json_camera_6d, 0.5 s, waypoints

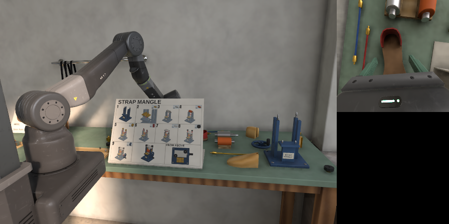R 127 121 1199, 45 86 23, 0 25 -97, 90. Base. Camera 458, -5 -97 -25
{"arm": {"position": [0.127, 0.121, 1.199], "rotation": [0.891, -0.440, -0.111, 0.003, 0.251, -0.968], "gripper": 0.090}, "base": [0.000, 0.000, 0.000]}

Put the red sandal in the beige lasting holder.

{"arm": {"position": [0.128, 0.136, 1.203], "rotation": [0.890, -0.441, -0.111, 0.005, 0.252, -0.968], "gripper": 0.090}, "base": [0.000, 0.000, 0.000]}
